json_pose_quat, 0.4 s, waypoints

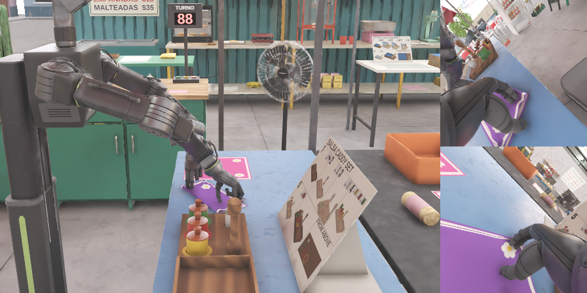R 554 -56 13, -3 0 -100, 100 1 -3, 40, tips 13 13 105, 20 65 105, 5 66 105, -8 34 55, -18 33 50. L 423 92 14, 0 4 -100, -1 100 4, 39, tips 12 -13 104, 20 -65 105, 5 -65 105, -8 -33 55, -18 -32 50. Base. Camera 479 -1520 670, 3 95 -31, 100 -3 0
{"right": {"position": [0.554, -0.056, 0.013], "rotation": [0.009, -0.704, -0.710, 0.011], "gripper": 0.040, "thumb": [0.013, 0.013, 0.105], "index": [0.020, 0.065, 0.105], "middle": [0.005, 0.066, 0.105], "ring": [-0.008, 0.034, 0.055], "little": [-0.018, 0.033, 0.050]}, "left": {"position": [0.423, 0.092, 0.014], "rotation": [0.002, -0.005, 1.000, 0.020], "gripper": 0.039, "thumb": [0.012, -0.013, 0.104], "index": [0.020, -0.065, 0.105], "middle": [0.005, -0.065, 0.105], "ring": [-0.008, -0.033, 0.055], "little": [-0.018, -0.032, 0.050]}, "base": [0.000, 0.000, 0.000]}

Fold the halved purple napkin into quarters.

{"right": {"position": [0.554, -0.031, 0.008], "rotation": [0.012, -0.572, -0.820, 0.015], "gripper": 0.042, "index": [0.020, 0.067, 0.105], "middle": [0.005, 0.066, 0.106], "little": [-0.017, 0.033, 0.049]}, "left": {"position": [0.382, 0.063, 0.014], "rotation": [-0.003, -0.175, 0.984, 0.018], "gripper": 0.041, "thumb": [0.012, -0.014, 0.104], "index": [0.021, -0.068, 0.106], "middle": [0.006, -0.067, 0.106], "ring": [-0.008, -0.034, 0.055], "little": [-0.018, -0.033, 0.049]}}
